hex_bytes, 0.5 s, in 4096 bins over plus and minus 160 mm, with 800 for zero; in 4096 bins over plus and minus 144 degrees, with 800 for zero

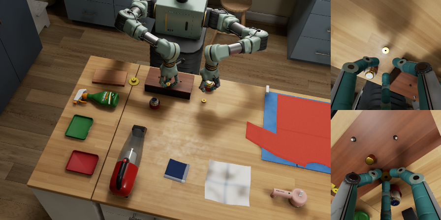R 61 1355 1174, 0 100 0, 14 0 -99, 18, tips 0 -18 146, 16 8 147, -13 8 146. L 256 1314 1120, 0 100 0, -67 0 -74, 33, tips 0 24 146, 21 -12 146, -21 -12 146. Base. Camera 1439, 3 80 59, 100 -3 0

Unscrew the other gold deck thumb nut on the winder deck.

8087FD7CD7FC8039C9D5B80072C85990E8CE8906E684C87E8047FB800800800800C5B800800800800800800800800800800800800
